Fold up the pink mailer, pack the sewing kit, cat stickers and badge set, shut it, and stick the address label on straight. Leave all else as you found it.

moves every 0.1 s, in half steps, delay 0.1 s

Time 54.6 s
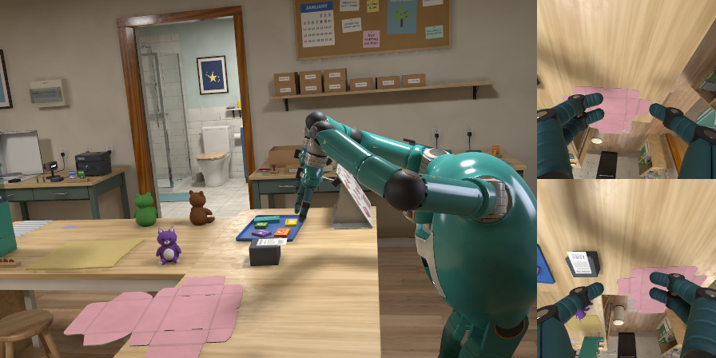C512 R517599678469595501496500400059t500462637i512538638m488538638e571569737 L513599596469595501496500400059t500539637i512462638m488463638e571572539

hold
R470534498499498507500 L470534507501502506500
R438568494499494512500 L440568511501504511500
R425586495499494512500 L428586513502504512500
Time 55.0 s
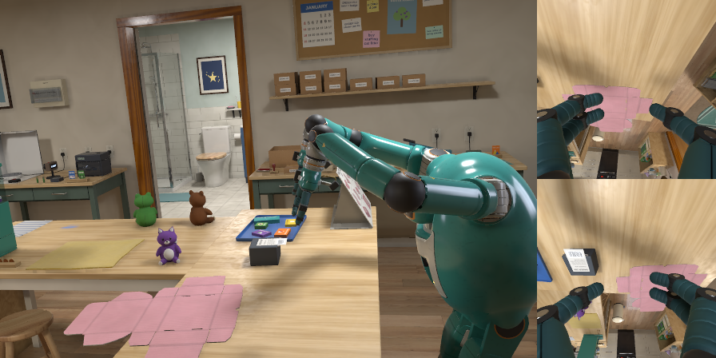C512 R513604678466594501497500400059t500462637i512538638m488538638e571570737 L509604597466594502495500400059t500539637i512462638m488463638e571573539

R426578494499494514500 L429580515501504515500
R431576494499494516500 L431578514501506515500
R431578494499492516500 L431578514501506515500
R426578494499492516500 L429582515501504515500
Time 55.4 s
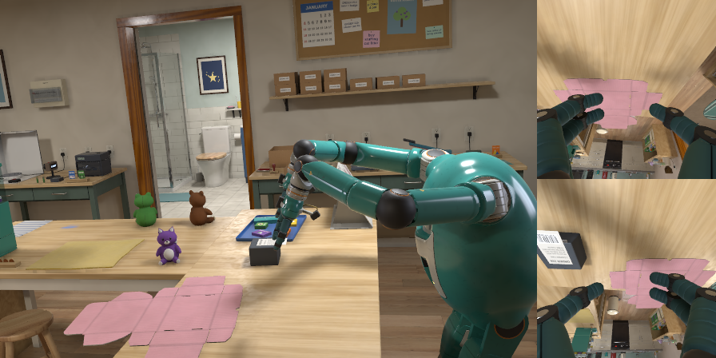C512 R496621677457590499502500400059t500462637i512538638m488538638e567581735 L493621599458590504491500400059t500539637i512462638m488463638e566584542

R426582494499494516500e487544480 L429584515501504515500
R426580494499494516500e488544477 L428580513501506515500
R428578493499494516500e488548473 L431578514501506515500
R428582493499494514500e488552468 L429582515503504514500
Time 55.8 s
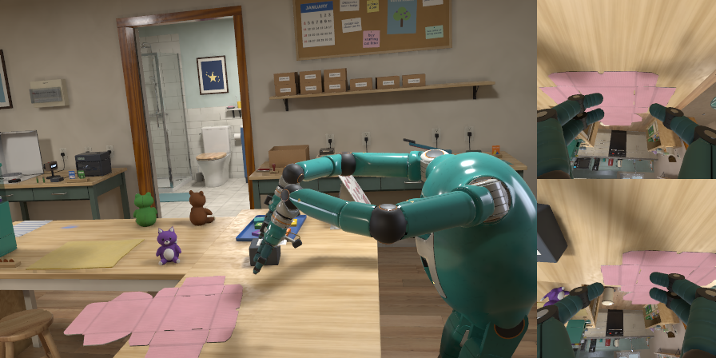C512 R480638675448585496507500400059t500462637i512538638m488538638e564591730 L478639602449586506488500401059t500539637i512462638m488463638e563594547

R426580494498492517500e489552463 L428582513504504516500e487544539
R432578495498494517500 L432578513502504517500
R437578497498494517500 L438578510500504518500
R445580499499494519500 L446580508503504519500
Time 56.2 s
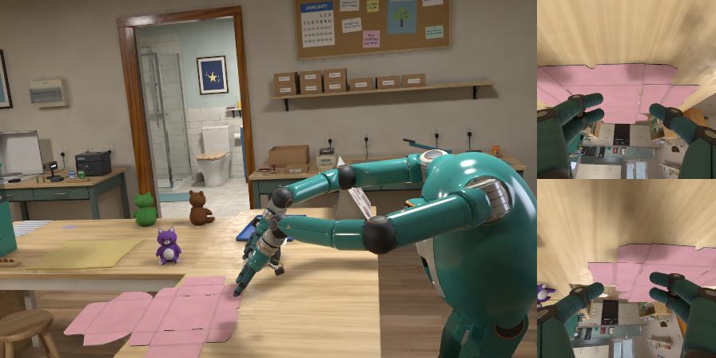C512 R465655674439579493512500401059t500462637i512538638m488538638e562602722 L463656605440580509485500401059t500539637i512462638m488463638e559604556

R451576501499496519500 L452576503504504520500
R460568501498496517500 L460568501503504519500
R469558501497496515500 L470558502503502514500
R482544500 L483544502
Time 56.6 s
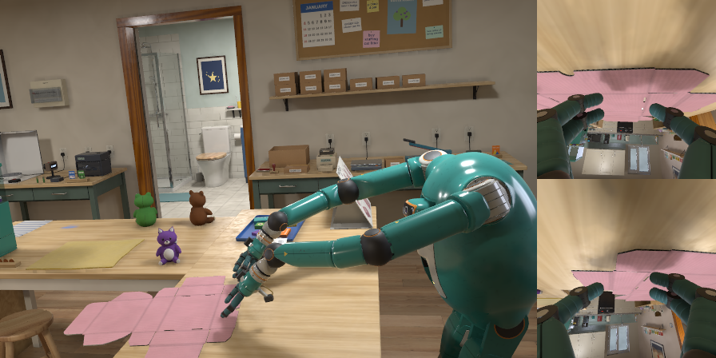C512 R455671674430571489516500401059t500462637i512538638m488538638e562613713 L453672606431572512482499402059t500539637i512462638m488463638e559615565

R496530500498500505500 L494530501
R500514500 L499516498
L500506500
hold
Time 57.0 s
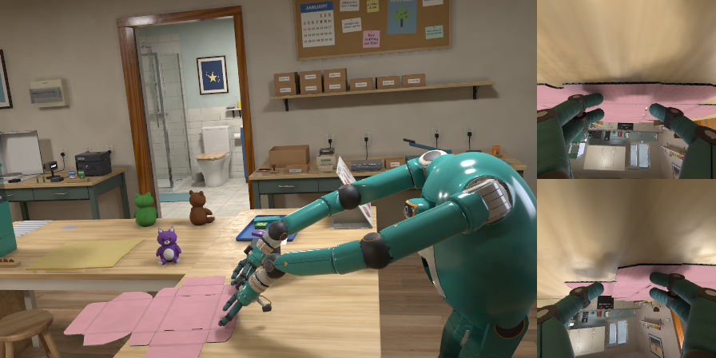C512 R454676674428568488516500401059t500462637i512538638m488538638e563618709 L451677606430570513482500402059t500539637i512462638m488463638e559619569

hold
Li500500501
hold
R497502499
R496502500 L499504498498500501500
hold
Ri500501501
